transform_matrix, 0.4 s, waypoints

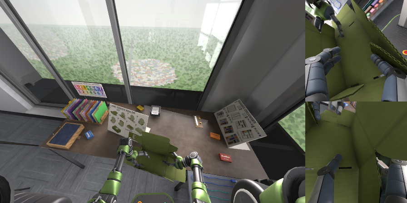R 420 -127 37, 53 75 -39, 83 -38 40, 61, tips 0 -46 154, 12 40 145, -12 25 147. L 384 61 60, -11 -74 -66, -56 59 -58, 72, tips 0 44 146, 12 -45 147, -12 -44 147. Base. Camera 112 -1 974, 73 -2 -68, -2 -100 0
right matrix: -0.159 0.834 0.529 0.420 0.537 -0.376 0.755 -0.127 0.828 0.404 -0.388 0.037; gripper: 0.061; thumb: 0.000 -0.046 0.154; index: 0.012 0.040 0.145; middle: -0.012 0.025 0.147
left matrix: -0.821 -0.561 -0.107 0.384 -0.308 0.592 -0.745 0.061 0.481 -0.578 -0.659 0.060; gripper: 0.072; thumb: 0.000 0.044 0.146; index: 0.012 -0.045 0.147; middle: -0.012 -0.044 0.147
base: 0.000 0.000 0.000

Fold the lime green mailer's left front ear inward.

right matrix: -0.176 0.821 0.543 0.421 0.570 -0.365 0.736 -0.128 0.803 0.439 -0.404 0.028; gripper: 0.063; thumb: 0.000 -0.050 0.153; middle: -0.012 0.020 0.146
left matrix: -0.797 -0.603 0.044 0.412 -0.425 0.506 -0.750 0.082 0.430 -0.617 -0.659 0.075; gripper: 0.073; thumb: 0.000 0.046 0.145; index: 0.012 -0.044 0.147
base: 0.000 0.000 0.001
